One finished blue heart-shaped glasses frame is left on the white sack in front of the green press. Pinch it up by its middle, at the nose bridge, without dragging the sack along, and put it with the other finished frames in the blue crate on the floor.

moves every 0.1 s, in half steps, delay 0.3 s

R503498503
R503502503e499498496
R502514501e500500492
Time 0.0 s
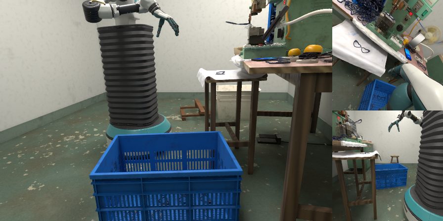C516 R504479578500600500596500473096t515488623i521606624m504606625r487607622l472604602e401443572

R502530501e497500482
R503542503e499508482
R503554503501500502500e501538496
R503556505e500498475
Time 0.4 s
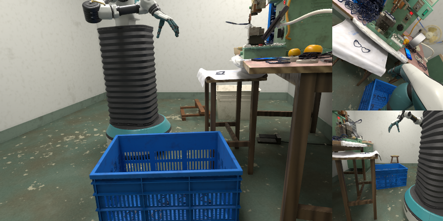C516 R504481577500600500596500473096t515488623i521606624m504606625r487607622l472604602e401443572

R504558507501500504500e523376422
R504556507e533388429
R504562509502498508500e535456462
R504564507502500508500e520522489
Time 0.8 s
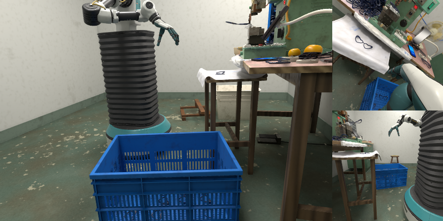C516 R504493577499600501596501473096t515488623i521606624m504606625r487607622l472604602e401447569

R501564504502502506500e516532492
R499566504500500506500e512544497
R499566504500500506500e506554498
R499556504502500506500e486600516
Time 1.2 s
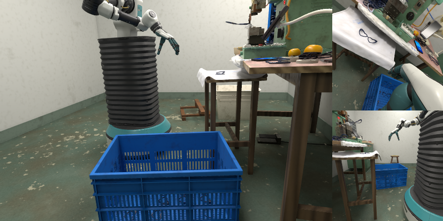C516 R503506578495600502596505474096t515488623i521606624m504606625r487607622l472604602e407435559

R501540504e480616526
R502518506501500502500e488572518
hold
hold
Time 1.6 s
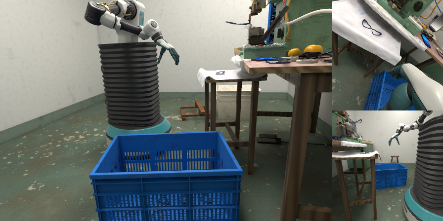C516 R503520578491600503596510474096t515488623i521606624m504606625r487607622l472604602e408448559

hold
hold
hold
R501500502i499500500m500496500
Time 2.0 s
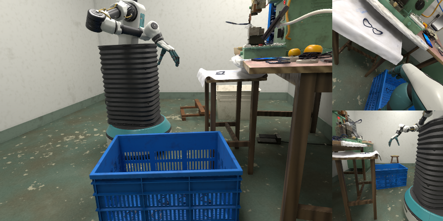C516 R503521579490599503596510474096t515488623i521606624m504606625r487607622l472604602e407456561

Ri497500500m500476497r500484501l500495502
Ri496500500m501450480r500456492l502471507
Ri496500500m502447456r502439465l506443491
Ri497500500m502468458r503455448l507443463
Rm501490476l504470455
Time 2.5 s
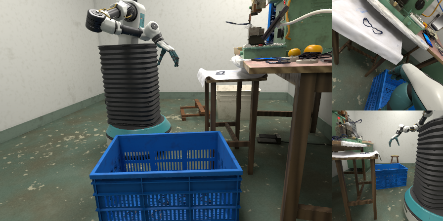C516 R503521578490599503596510474094t515488623i519606624m504588624r487595623l472600604e407456561

Rm500498493l500494469
Rm500499495l500502489
Rt500503501i500497501r500501496l501501496
R508498500503502495500t500512501i500488501e491530513
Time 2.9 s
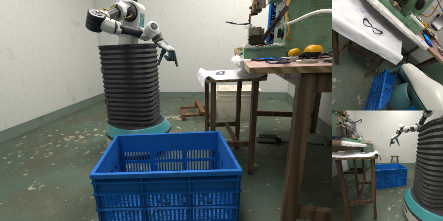C516 R503521578490599503596510474072t515488623i515604624m506544579r490539571l478538567e407456561

R518498499508504490500t500511501i500488501e488570532
R530500503509504487500t500511500i500489496e490614556
R537504507509504487500t500509495i500490488
R544504509511504487500t500511489i501488483
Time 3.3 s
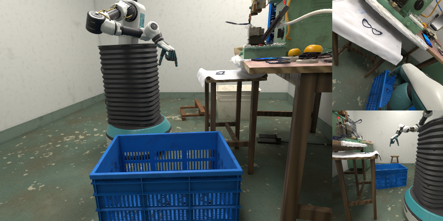C516 R504521578493600505596508473058t515496625i515595626m506544574r490540567l479539560e406459562

R553504513511502487500t501512483i501490487
R565508518511502485500t501510487i501490494
R576510522511502487500t501512493i501490499
R587512523512502489500t500510498i500495500
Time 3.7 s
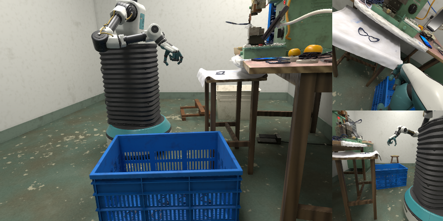C516 R512522579502599513596502471036t516510617i516578611m506544574r490540567l479539560e407483575

R595514525510504491500t500504499i500496500
R598514526511504493500
R598514526509504496500t500499500
R596514527508506498500t500502500i500499500
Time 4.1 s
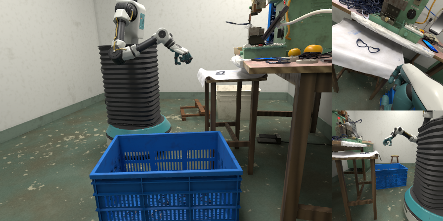C516 R530525584511597521595496469017t517524607i517569608m506544574r490540567l479539560e424505594

R596514529508506498500t500503500
R595512531508504498500t500500499i500498499
R593510533506504498500t501503499i501495498m500500498r500500498l500500498
R594510535504504499500t500501500i500499499m501500500r500500499l500499500
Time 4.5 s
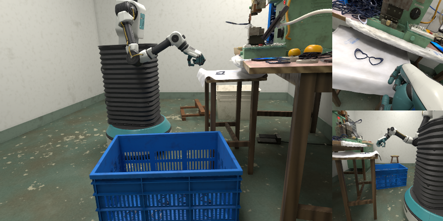C516 R551529590514595528594496466015t517525606i517567608m506543574r490540567l479539560e449511611

R593512538504504499500t501504499i501497499m500500499r500500498l500500499
R592514542t500501501i499502501m500500501r500500501l500500501
R585516542501502498500
R572518537499502496500t500499501
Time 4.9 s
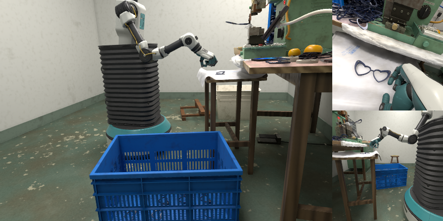C516 R571532597515593533593498464012t517527606i518564607m507543573r490540565l479539559e469507621

R553520528i500501500
R536520520
R521516509
hold
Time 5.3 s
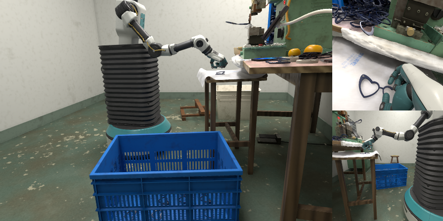C516 R589536605516593534593498463012t517528607i517566608m506543574r490540566l479539560e483500628

R502498501499500498500
hold
hold
hold
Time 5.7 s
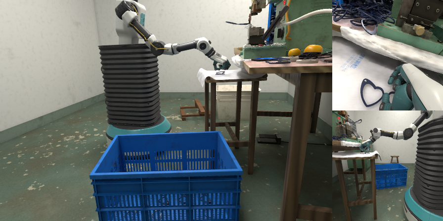C516 R593539607516593533593497463012t517528607i517566608m506543574r490540566l479539560e488496629

hold
R496494501
hold
hold
R499496502
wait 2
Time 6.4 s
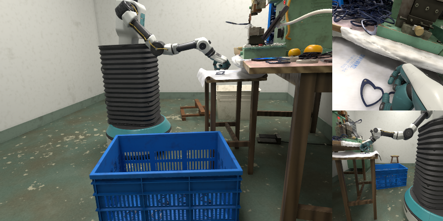C516 R593539607517593533593497463012t517528607i517566608m506543574r490540566l479539560e487497629

R499500502
R498506501
R498510501
R498508501
R500506500
R500508500
R499508502
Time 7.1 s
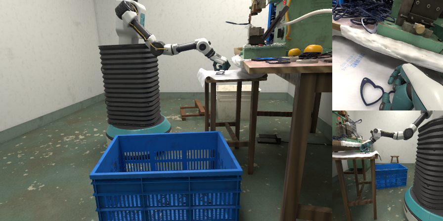C516 R593541607517593533593497463012t517528607i517566608m506543574r490540566l479539560e487497629

R499508502
R499508502
R498508501
R498508501
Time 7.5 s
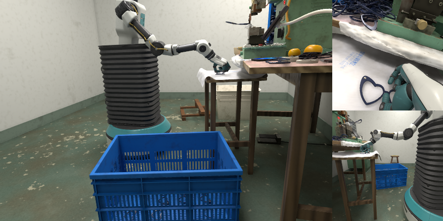C516 R593543607517593533593497463012t517528607i517566608m506543574r490540566l479539560e487497629

R499508502
R499506502
R499496502
hold
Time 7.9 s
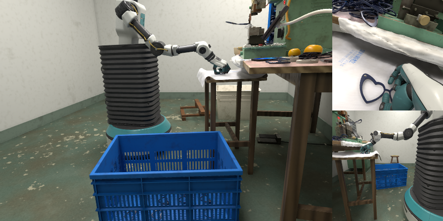C516 R593545607517593533593497463012t517528606i517566608m506543574r490540566l479539560e487497629

hold
hold
hold
hold
